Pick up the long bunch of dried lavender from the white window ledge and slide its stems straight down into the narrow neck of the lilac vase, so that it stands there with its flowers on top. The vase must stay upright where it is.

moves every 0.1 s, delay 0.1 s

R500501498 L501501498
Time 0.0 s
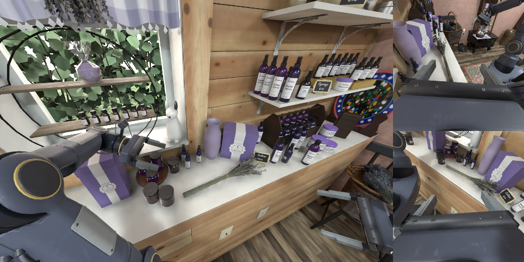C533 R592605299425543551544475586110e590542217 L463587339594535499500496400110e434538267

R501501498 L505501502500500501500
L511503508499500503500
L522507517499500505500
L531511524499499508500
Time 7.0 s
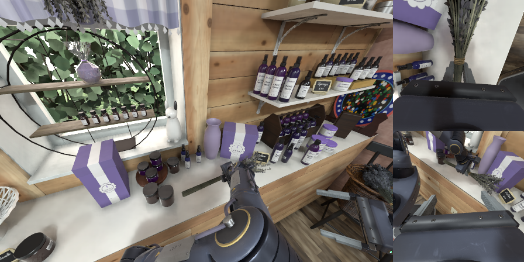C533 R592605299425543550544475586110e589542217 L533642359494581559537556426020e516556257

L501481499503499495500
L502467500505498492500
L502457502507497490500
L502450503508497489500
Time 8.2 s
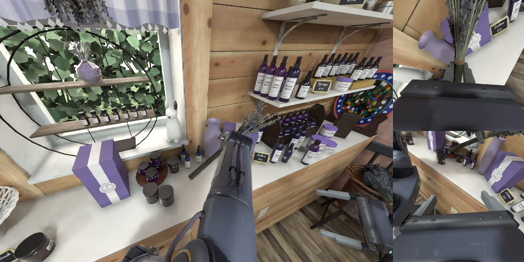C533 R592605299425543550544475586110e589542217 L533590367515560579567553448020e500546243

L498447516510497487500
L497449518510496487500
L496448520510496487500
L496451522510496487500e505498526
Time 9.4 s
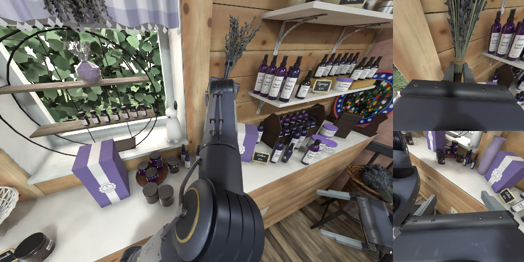C533 R592605299425543551544475586110e589542217 L526532401520510597596517478020e504547265

L491488538510497487500e505515552
L493494530508498490500e502514545
L495497519505498494500e500511535
L498498508503499497500e499508525
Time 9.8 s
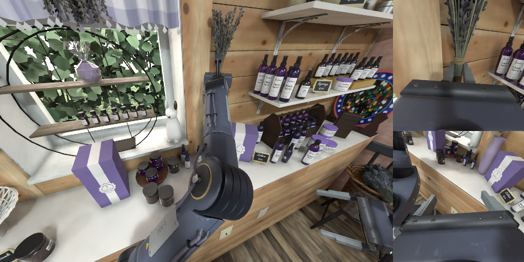C533 R592605299425543550544475586110e589542217 L522526417516494599599502484020e507552280

Le498506518
L501501497499500500500
hold
hold
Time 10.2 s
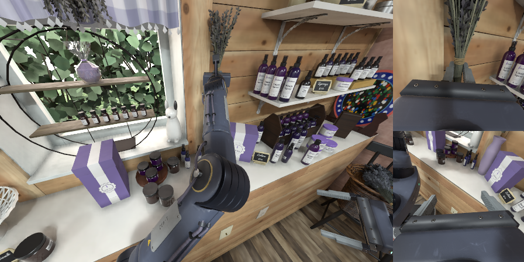C533 R592605299425543550544475586110e589542217 L521526419515491599599500485020e508553283

L502508498
L502515498
L502520497
L502522497
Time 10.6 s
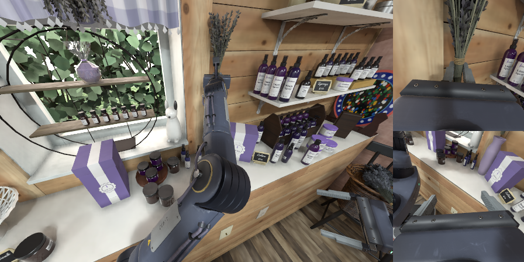C533 R592605299425543550544475586110e589542217 L521529420514492599599500485020e508553282

L502526497
L501532498499500500500
L500537498e459483520
L501542498e459487526
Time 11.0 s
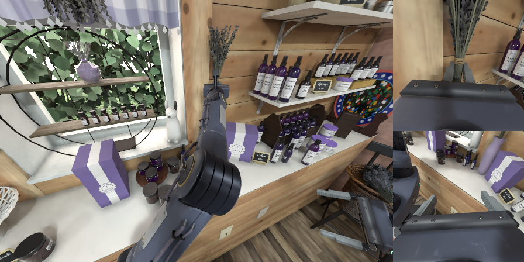C533 R592605299425543550544475586110e589542217 L521540419514492599599500485020e501548281

L501543498e471496527
L503546497e485504527
L503546497e488506529
L502547497e488508532
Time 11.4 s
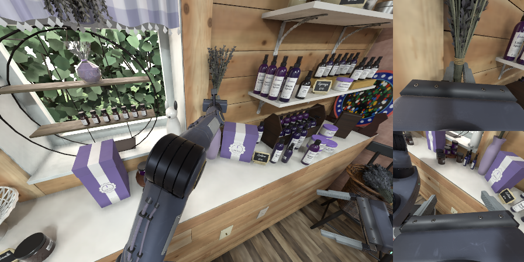C533 R592605299425543550544475586110e589542217 L521558419514492599599500486020e488543286

L500543498e491511532
L501541498e495513530
L502534498e497513527
L501526498
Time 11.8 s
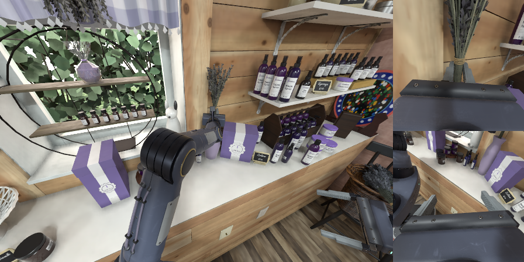C533 R592605299425543550544475586110e589542217 L521576419514493599599499485020e483545295

L501519498
L502513498500501500500
L501508498e500508515
hold
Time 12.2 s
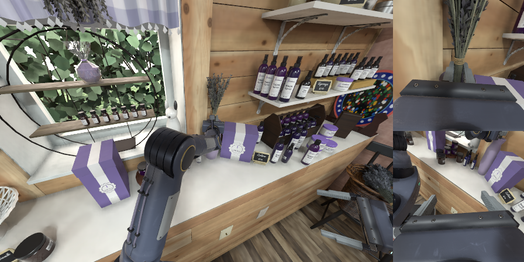C533 R592605299425543550544475586110e589542217 L522585419515493599599499485020e483547299

hold
hold
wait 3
L501498498
hold
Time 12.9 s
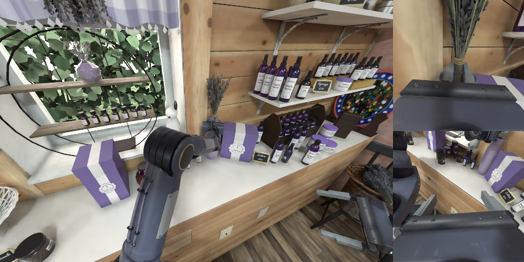C533 R592605299425543550544475586110e589542217 L522586419515493599599500485020e482547300

hold
hold
L500500498500500500516
hold
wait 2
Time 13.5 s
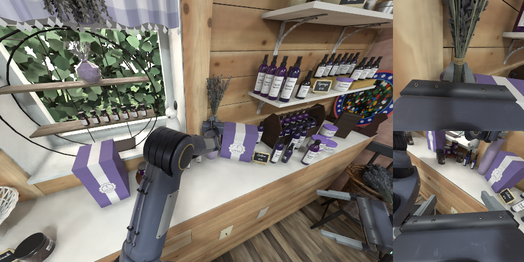C533 R592605299425543550544475586110e589542217 L521586419515493599599500485020e482547300

hold
L502498498501500500500
L502499498501500500526
hold
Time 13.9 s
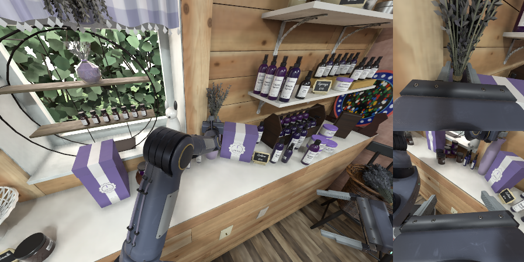C533 R592605299425543550544475586110e589542217 L521586419515493599599500485037e482547300

hold
hold
L500500494
L499499487
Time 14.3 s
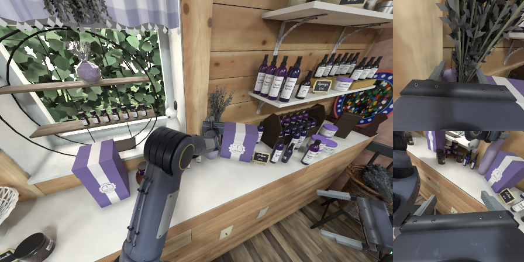C533 R592605299425543550544475586110e589542217 L522586419515492599599500485063e482547300

L497497476
L496496463
L495495453
L494494448e483487479
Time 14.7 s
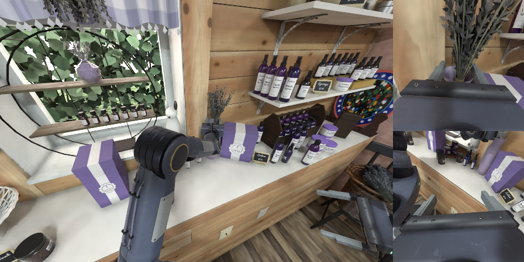C533 R592605299425543550544475586110e589542217 L520585411515492599599500485063e478544295

L494495448
L494495450
L495496459
L497497470
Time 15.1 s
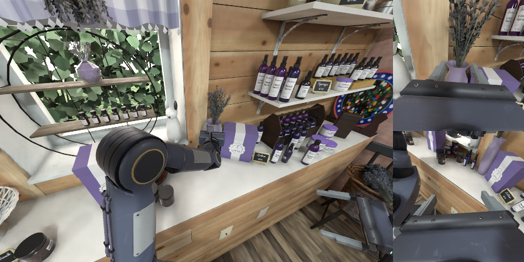C533 R592605299425543550544475586110e589542217 L517583390515492599599500485063e468538284

L499498482
hold
hold
L501500498
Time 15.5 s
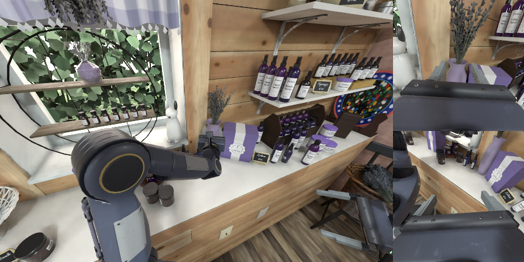C533 R592605299425543550544475586110e589542217 L516582383515492599599500485063e463536281

hold
hold
hold
hold
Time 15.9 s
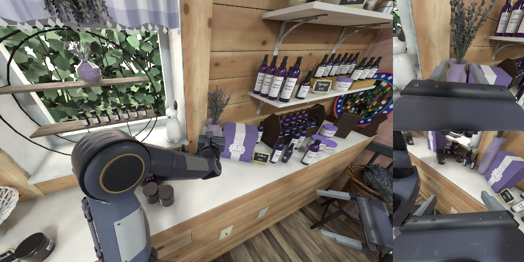C533 R592605299425543550544475586110e589542217 L516582382515492599599500485063e463536281

hold
hold
hold
hold
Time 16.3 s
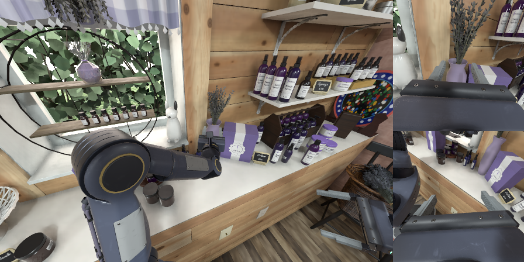C533 R592605299425543550544475586110e589542217 L516582382515492599599500485063e463536281

done
